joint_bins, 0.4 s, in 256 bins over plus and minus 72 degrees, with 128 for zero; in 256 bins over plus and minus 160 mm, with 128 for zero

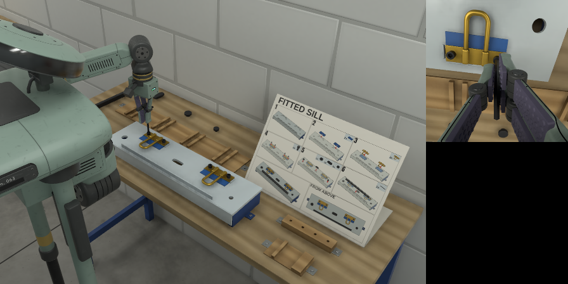R joints -96 106 68 116 64 102 139, 546 219 140, -2 -1 -100, -26 97 0, 5. Torso joints 618. Base. Camera -156 -898 976, 54 60 -59, 75 -67 1

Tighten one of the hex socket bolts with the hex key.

130 122 124 128 132 134 165 0 128 128 128 128
